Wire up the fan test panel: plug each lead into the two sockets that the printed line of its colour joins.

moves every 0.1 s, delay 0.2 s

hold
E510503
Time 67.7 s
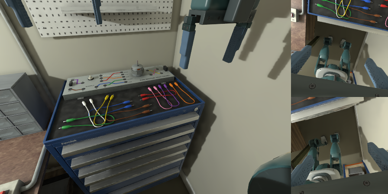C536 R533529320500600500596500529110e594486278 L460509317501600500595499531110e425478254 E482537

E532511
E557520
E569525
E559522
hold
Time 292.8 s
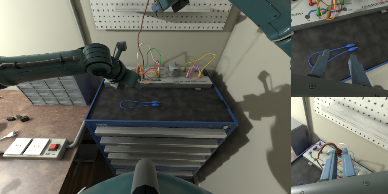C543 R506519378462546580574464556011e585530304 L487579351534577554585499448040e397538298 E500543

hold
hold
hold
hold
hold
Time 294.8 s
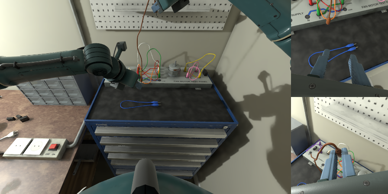C543 R506519378462546580574464556011e585530304 L487579351534577554585499448040e397538298 E500543

hold
hold
hold
hold
hold
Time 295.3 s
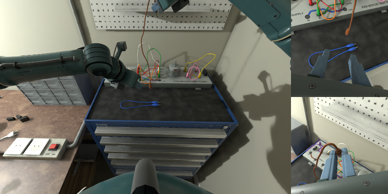C543 R506519378462546580574464556011e585530304 L487579351534577554585499448040e397538298 E500543

hold
hold
hold
hold
hold
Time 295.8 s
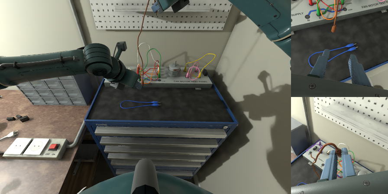C543 R506519378462546580574464556011e585530304 L487579351534577554585499448040e397538298 E500543

hold
hold
hold
hold
hold
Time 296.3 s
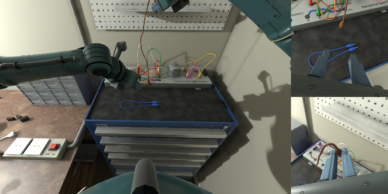C543 R506519378462546580574464556011e585530304 L487579351534577554585499448040e397538298 E500543

hold
hold
hold
hold
hold
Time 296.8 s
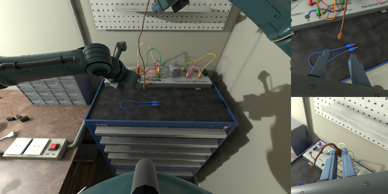C543 R506519378462546580574464556011e585530304 L487579351534577554585499448040e397538298 E500543

hold
hold
hold
hold
hold
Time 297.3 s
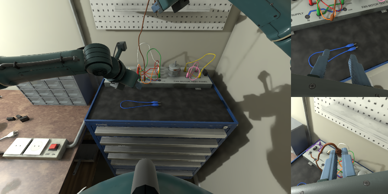C543 R506519378462546580574464556011e585530304 L487579351534577554585499448040e397538298 E500543

hold
hold
hold
hold
hold
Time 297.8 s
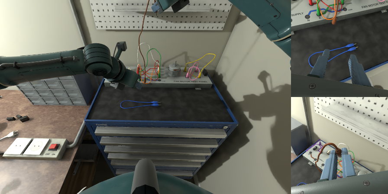C543 R506519378462546580574464556011e585530304 L487579351534577554585499448040e397538298 E500543

hold
hold
hold
hold
hold
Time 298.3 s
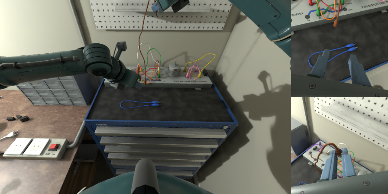C543 R506519378462546580574464556011e585530304 L487579351534577554585499448040e397538298 E500543

hold
hold
hold
hold
hold
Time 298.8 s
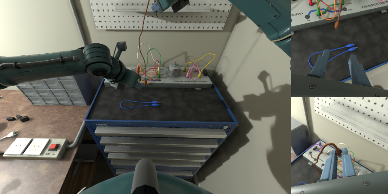C543 R506519378462546580574464556011e585530304 L487579351534577554585499448040e397538298 E500543

hold
hold
hold
hold
hold
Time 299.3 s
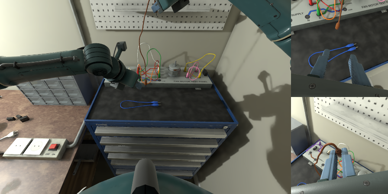C543 R506519378462546580574464556011e585530304 L487579351534577554585499448040e397538298 E500543

hold
hold
hold
hold
hold
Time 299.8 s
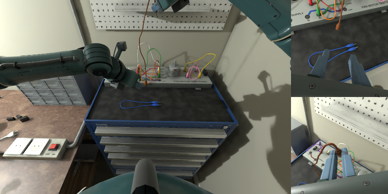C543 R506519378462546580574464556011e585530304 L487579351534577554585499448040e397538298 E500543

hold
hold
L502504506501499502500
L505508513502499504500
L508514523503498508500
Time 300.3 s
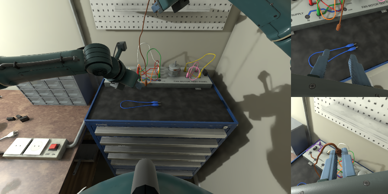C543 R506519378462546580574464556011e586530304 L487579352533577555585500448040e397539299 E500543

L511518531504496511500e534497518
L512519533503496511500
L512517530503497509500
L510515524502498505500
L509513518501499502500
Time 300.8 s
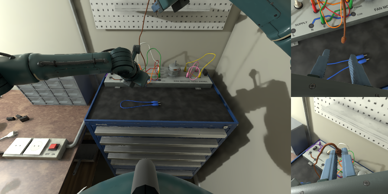C543 R506519378462546580575464556011e585530304 L493589367516578560586518453040e413539306 E500543

L508511514
L508510511
L506508509
L503505506
L502502503
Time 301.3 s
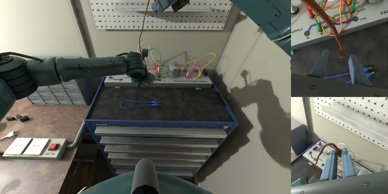C543 R506519378462546580575464556011e585530304 L497594374515578561587519454040e421542309 E500543

hold
L500500500
L500500500500500500460
hold
hold
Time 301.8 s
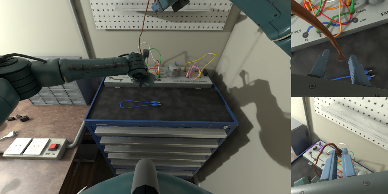C543 R506519378462546580574464556011e585530304 L497594375515578561587519454032e421543309 E500543

hold
hold
hold
hold
hold
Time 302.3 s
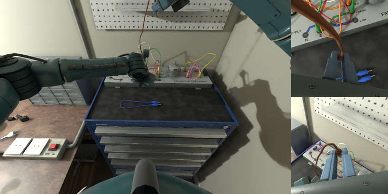C543 R506519378462546580575464556011e585530304 L497594375515578561587519454010e421543309 E500543

hold
R499508499499501501500 L494497501500500499500
R497518496497502503500 L487492503501500497500
R495532493494505505500 L476486507501501494500
R494543490492507506500 L467481509501501491500
R493552488490508507500 L461477511501501490500e461493484
R492556487490509507500 L460477512501501490500
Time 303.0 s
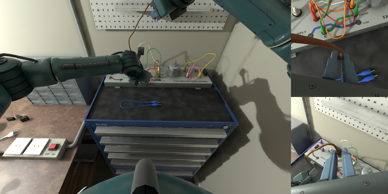C543 R504528376464549579579471554011e586536305 L490590377520576562587515453010e411542305 E500543

R492557487490510506500 L463478513500502492500
R492557487490511506500e494524501 L466482513499503494500
R491557487490513505500e489523502 L470485513498504497500
R491555486491514504500e486524502 L474489513497504500500
R491553487492515504500e483525502 L478491513496504501500
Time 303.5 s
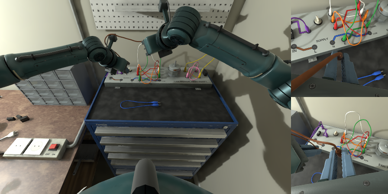C543 R500561369473560576591491539011e583550305 L469579383534572560586501449010e397540298 E500543

R492549488494514503500 L480492512496505501500
R494537491496510502500 L485494509
R497523494497507502500 L490496506499502500500
R499511497 L495499503
L498500501
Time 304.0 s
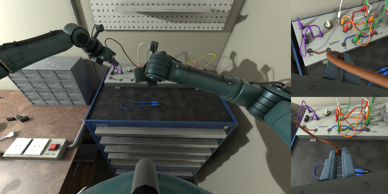C543 R496582363486566574598498521011e576561305 L460575389537575554583499444010e396539298 E500543

hold
R500500500
hold
hold
B501500501
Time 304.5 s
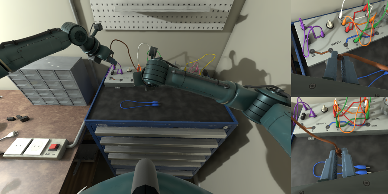C543 R496584363487566574598499519011e576562305 L459575389537576554583499444010e396539298 E500543

B510498511
B525497527
B538496542
L499504504499501500500 B542496547
B535496539
L501498498 B520497522
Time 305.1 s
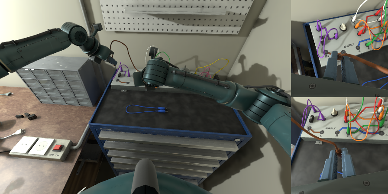C543 R496584363487566574598499519011e577562301 L459575389538576553582499443010e397539296 E500543

hold
hold
hold
hold
hold
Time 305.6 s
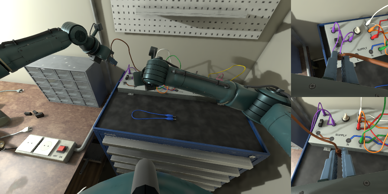C543 R496583363486566574598499519011e576562306 L460575389538576553582499443010e397539298 E500543

hold
hold
hold
L503506502
L506513504
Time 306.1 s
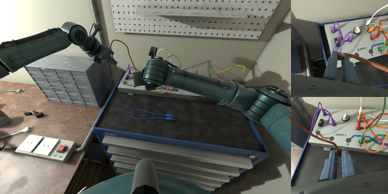C543 R496584363487566574598499519011e576562305 L460575389538576553582499443010e397539298 E500543

L511523507
L515531509
L517535510
L515535509
L509531507
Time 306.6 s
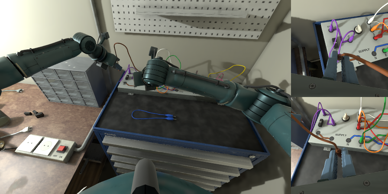C543 R496584363487566574598499519011e576562305 L466587393538576553582499443010e403545301 E500543

L505525504
L502517501e504503502
L501510500e502501501
L500504500
hold
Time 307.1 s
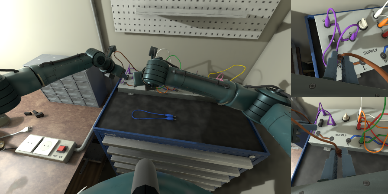C543 R496584363487566574598499519011e576562305 L468599395538576553582499443010e407550303 E500543

hold
hold
L503500497
L506501495
L508501494
L507502494
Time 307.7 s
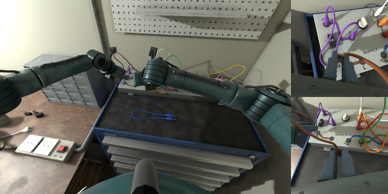C543 R496584363487566574598499519011e576562305 L470600394538576553582499443010e407550303 E500543

L504504496
L501505499
L497504503
L494501505
L493500506
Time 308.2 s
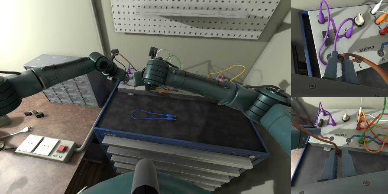C543 R496584363487566574598499519011e576562305 L471602393538576553582499443010e407551303 E500543

L493500505
L496500503
hold
hold
hold
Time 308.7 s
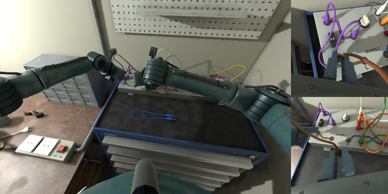C543 R496584363487566574598499519011e576562305 L468602395538576553582499443010e407552303 E500543

hold
L500500501
L500502501
L500504501
L500505500
L500506500
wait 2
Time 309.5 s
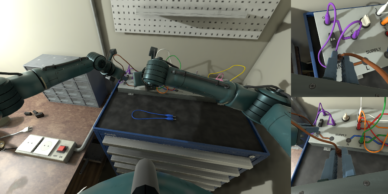C543 R496584363487566574598499519011e576562306 L468602395538575554582499443010e407552303 E500543

hold
L500504500
L500501500
L500498500
L500495500
hold
